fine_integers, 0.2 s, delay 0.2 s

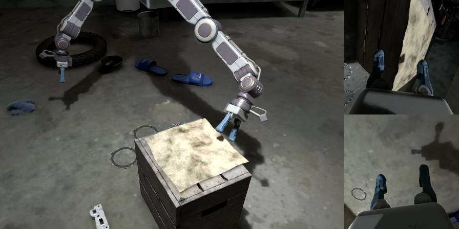R 488 -27 238, 24 0 -97, 0 -100 0, 72. L 4 713 319, 68 38 -63, 66 5 75, 72. Base. Camera 417 1260 928, -29 -72 -62, -93 37 0
48795,-2708,23849,-31154,18,-3867,7200,358,71310,31858,16079,20093,11332,7200,0,0,0

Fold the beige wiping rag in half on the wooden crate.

48836,-2694,23858,-31152,17,-3869,7200,2927,71423,30774,16081,20094,11354,6188,5,-15,1
